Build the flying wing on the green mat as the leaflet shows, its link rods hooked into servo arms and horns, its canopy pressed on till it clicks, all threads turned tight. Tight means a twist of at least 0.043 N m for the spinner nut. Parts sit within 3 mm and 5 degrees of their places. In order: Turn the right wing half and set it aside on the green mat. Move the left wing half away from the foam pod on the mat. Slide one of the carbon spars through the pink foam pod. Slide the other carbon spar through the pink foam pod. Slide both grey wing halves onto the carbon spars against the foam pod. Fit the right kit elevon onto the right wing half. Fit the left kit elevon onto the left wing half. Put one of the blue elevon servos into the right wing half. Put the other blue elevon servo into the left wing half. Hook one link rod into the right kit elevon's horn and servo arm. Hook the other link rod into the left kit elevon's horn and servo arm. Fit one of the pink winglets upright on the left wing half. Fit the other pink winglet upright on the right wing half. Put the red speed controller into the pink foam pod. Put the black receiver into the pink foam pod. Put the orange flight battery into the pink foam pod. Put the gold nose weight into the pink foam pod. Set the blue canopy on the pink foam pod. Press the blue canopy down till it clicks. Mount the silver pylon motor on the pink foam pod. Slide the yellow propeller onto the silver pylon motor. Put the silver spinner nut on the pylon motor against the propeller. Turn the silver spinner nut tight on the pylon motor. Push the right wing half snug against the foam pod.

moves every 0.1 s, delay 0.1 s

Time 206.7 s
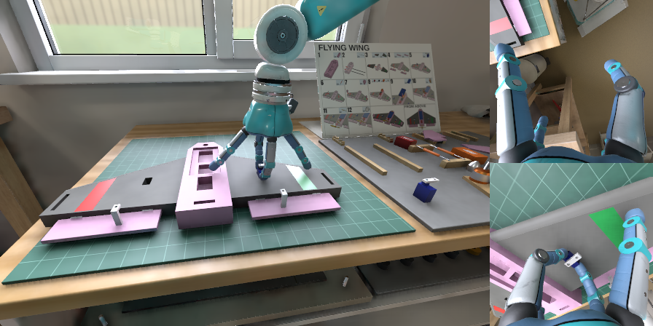C528 R506545335493600500516501401020t500484623i590500613m500517623r410500614e572455329 L406507269499600499565500424122t500568623i593500611m500432623r404500609e368449208 E474528

hold
Rt500501499m500498499r499500499
Rt500501500m500499500r499500500
Rt500499500m500502500
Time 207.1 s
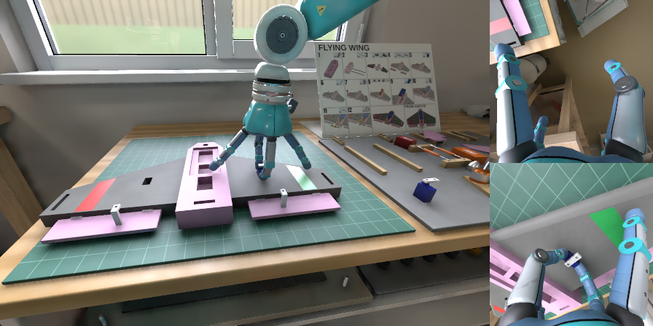C528 R506545335493600500516501401020t500483624i590500613m500517623r411500614e572455329 L406507269499600499565500424122t500568623i593500611m500432623r404500609e368449208 E474528

Rt500497500m500503500r499500499
Rt500496500m500504500
Rt500496500m500504500r501500501
Ri502500498m500502500r498500498
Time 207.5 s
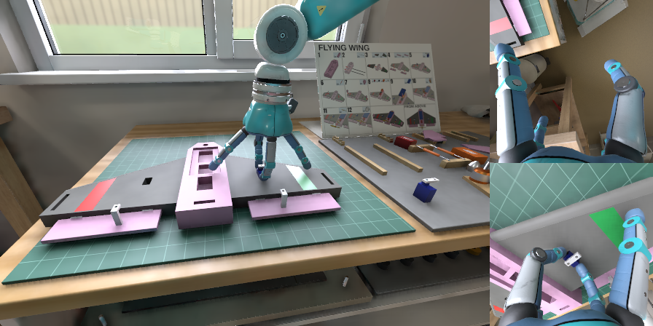C528 R506545335493600500516501401026t500480624i590500613m500520623r410500614e572455329 L406507269499600499565500424122t500568623i593500611m500432623r404500609e368449208 E474528

hold
R501493499
R501482499r497500498
R509473498t500496500i502500498m500504500
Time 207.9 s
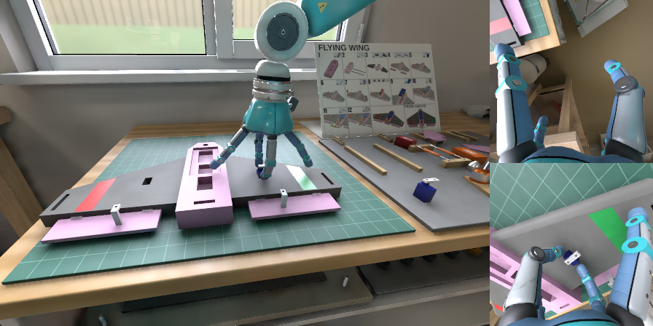C528 R506544335493600500516501401029t500478624i592500612m500521623r411500615e573455328 L406507269499600499565500424122t500568623i593500611m500432623r404500609e368449208 E474528

R525471495i503500498r494500495
R542478491r494500495e541482486
R554489489499501500500i502500498r497500497
R560496488i501500499r497500497
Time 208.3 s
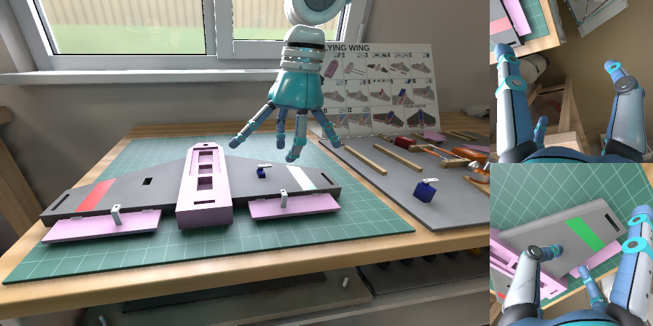C528 R519534333493600500516501401037t500474624i595500609m500525623r406500611e584448325 L406507269499600499565500424122t500568623i593500611m500432623r404500609e368449208 E474528

R562499488r498500498
R562500488
R562500488
R561499488
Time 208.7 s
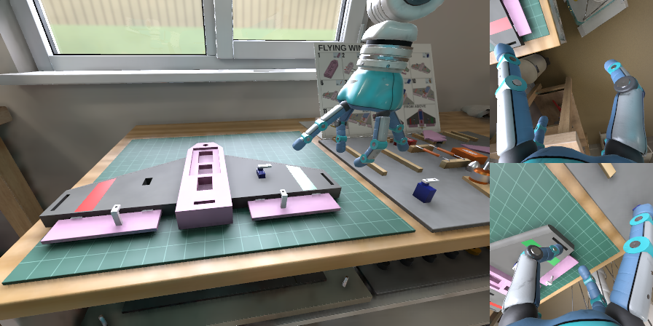C528 R546534328493600499516500401037t500474624i596500608m500525623r404500609e609447313 L406508269499600499565500424122t500568623i593500611m500432623r404500609e368449208 E474528

R560499489
R554502490499500500500
R544507492
R528512495
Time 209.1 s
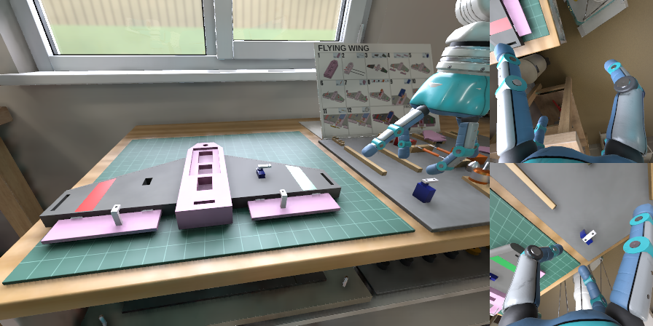C528 R570535324492600498516499401037t500474624i596500608m500525623r404500609e628448293 L406507269499600499565500424122t500568623i593500611m500432623r404500609e368449208 E474528

R512517497
R503514499
R500506500
hold
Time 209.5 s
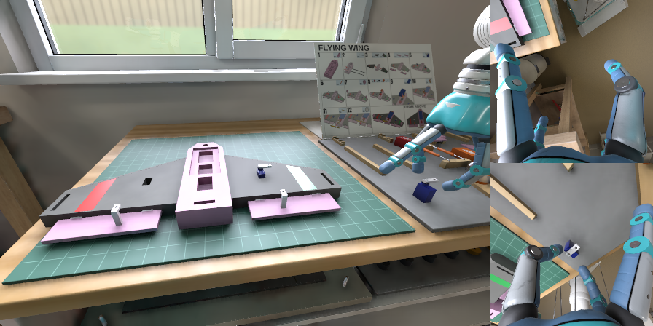C528 R576541323493600498516499401037t500474624i596500608m500525623r404500609e631449289 L406508269499600499565500424122t500568623i593500611m500432623r404500609e368449208 E474528

hold
hold
R500505500
R500510499
R500511498
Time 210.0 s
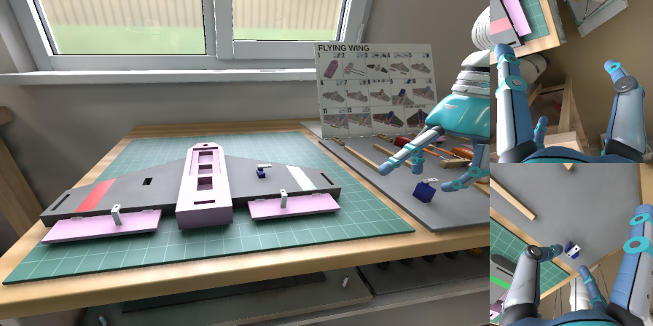C528 R576542323493600498516499401037t500474624i596500608m500525623r404500609e630449290 L406507269499600499565500424122t500568623i593500611m500432623r404500609e368449208 E474528

R500509499
hold
hold
hold
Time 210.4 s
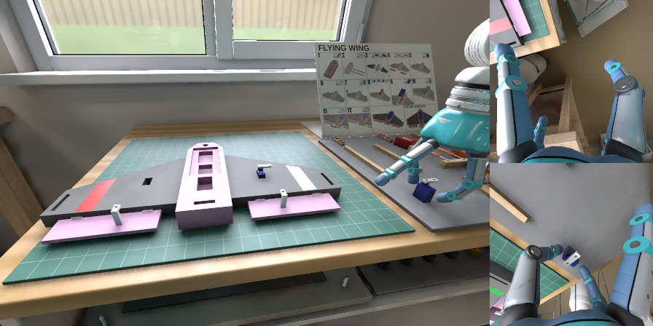C528 R576547323493600498516499401037t500474624i596500608m500525623r404500609e629450292 L406507269499600499565500424122t500568623i593500611m500432623r404500609e368449208 E474528

Rt500507500m500494500
hold
Rt500507499m500494499
Rt500507499m500494499
Rt500506500m500494500
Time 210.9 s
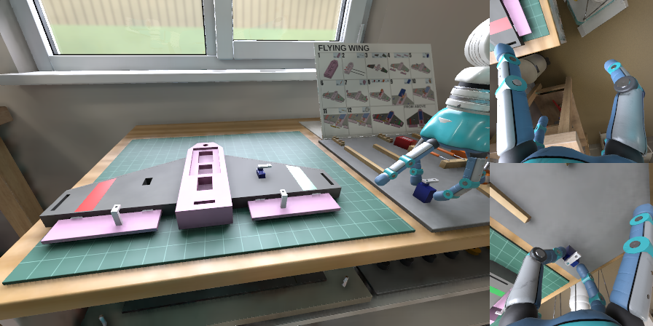C528 R576546323493600498516499401026t500481624i596500608m500520623r404500609e629450292 L406507269499600499565500424122t500568623i593500611m500432623r404500609e368449208 E474528

Rt500505500
Rt500502498i499500501m500497498r501500501
Rt500501498i497500503r503500502
Ri496500503r504500503
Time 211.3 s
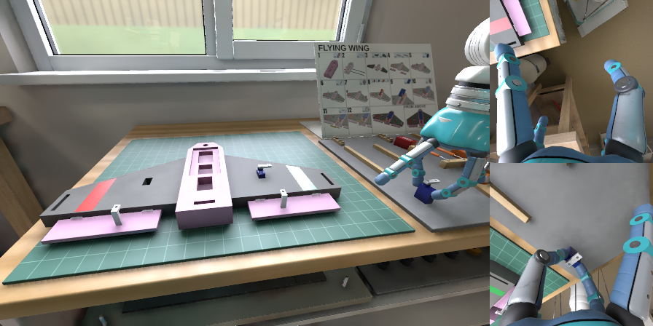C528 R576546323493600498516499401020t500484624i596500608m500518624r404500609e629450292 L406507269499600499565500424122t500568623i593500611m500432623r404500609e368449208 E474528

Ri496500503r504500503
hold
Ri498500502r502500502
hold
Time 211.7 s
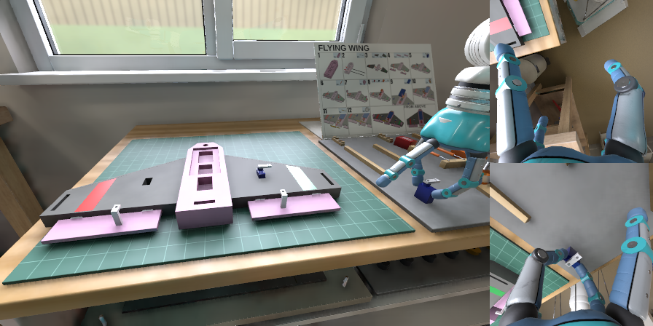C528 R576546323493600498516499401020t500484623i592500612m500517623r409500612e629450292 L406507269499600499565500424122t500568623i593500611m500432623r404500609e368449208 E474528

R500493499
R500482499
R494469500501495500500i501500499
R484460501501487500500
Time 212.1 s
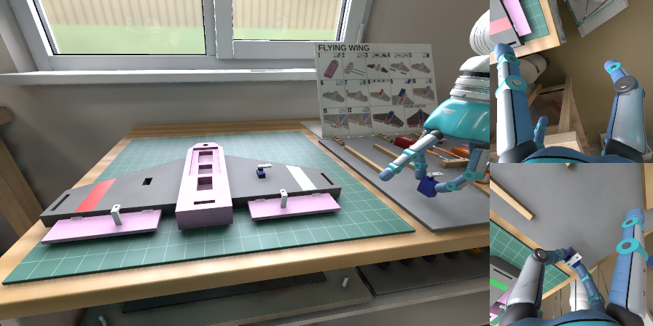C528 R575541323493600498516499401020t500484623i591500613m500517623r410500613e630449290 L406507269499600499565500424122t500568623i593500611m500432623r404500609e368449208 E474528

R469463502501477500500
R454476503501466499500i499500501
R444488504502459499500e462492547
R441495504502457499500
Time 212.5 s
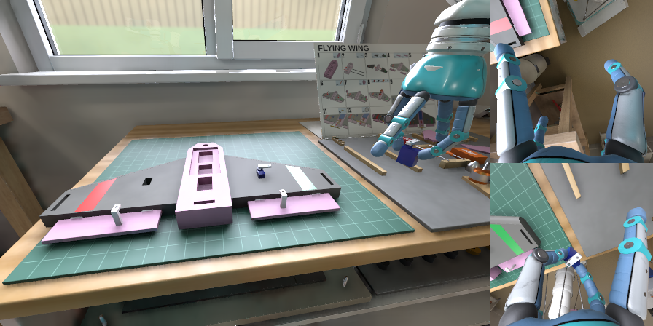C528 R559529324494600497554501416020t500484623i592500613m500517623r410500613e626447295 L406507269499600499565500424122t500568623i593500611m500432623r404500609e368449208 E474528

R442497503503457499500i501500499
R443499502502457499500
R443499503502457499500
R442499503502457499500
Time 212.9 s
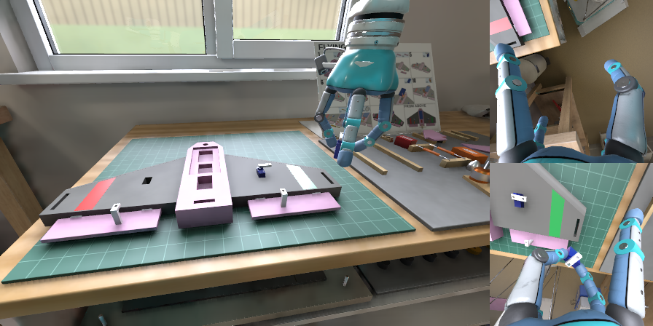C528 R534528325498600498594501467020t500484623i590500614m500517622r410500613e604444315 L406507269499600499565500424122t500568623i593500611m500432623r404500609e368449208 E474528

R442499503501457500500e442501523
R442498503501457500500
R442498503501457499500
R443499503500457499500
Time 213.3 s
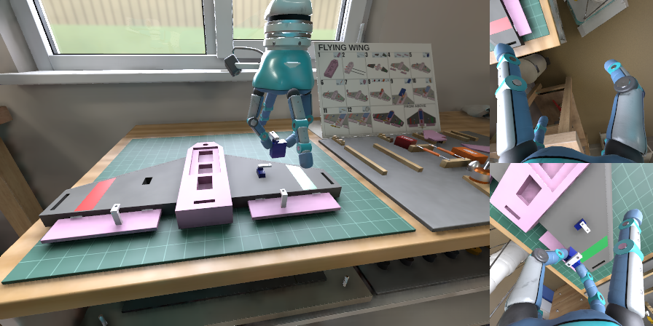C528 R509528327501600499595500531020t500484623i590500614m500517622r410500613e579445325 L406507269499600499565500424122t500568623i593500611m500432623r404500609e368449208 E474528

R443499503499457499500
R442498503499457499500
R442498503500456499500
R443499503500456499500
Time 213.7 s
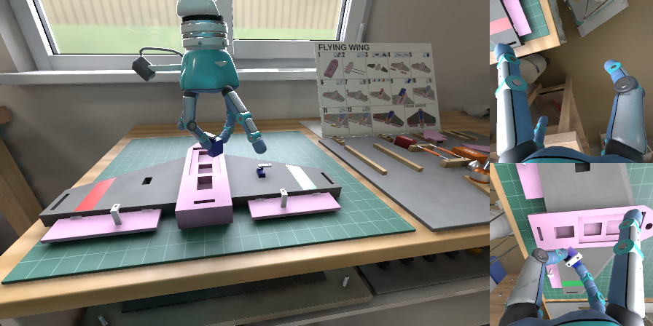C528 R483528328504600498558499582020t500484623i590500614m500517622r410500613e554451327 L406507269499600499565500424122t500568623i593500611m500432623r404500609e368449208 E474528

R444500503500458499500
R447501503499460499500
R457507502500467499500
R472516501500478500500
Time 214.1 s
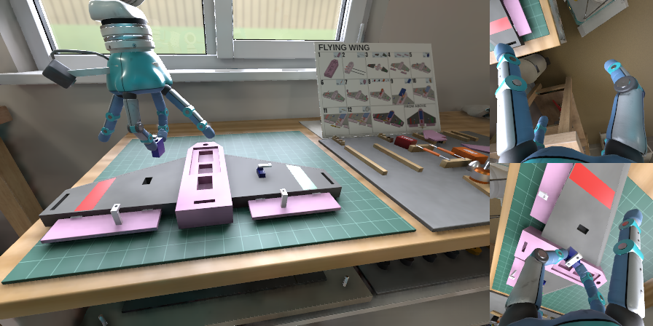C528 R460529329507600500500500600020t500484623i590500614m500517622r410500613e529459321 L406507269499600499565500424122t500568623i593500611m500432623r404500609e368449208 E474528

R486521501500488501500
R495521501
R499515500501499500500
hold
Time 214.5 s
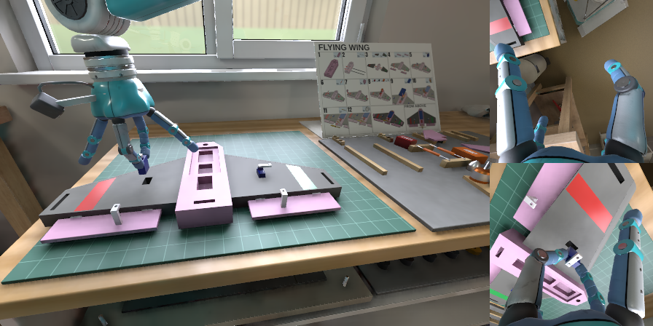C528 R454537329507600501484500599020t500484623i590500614m500517622r410500613e520466316 L406507269499600499565500424122t500568623i593500611m500432623r404500609e368449208 E474528

hold
hold
R501503499
R502508498500501500500
R501510498
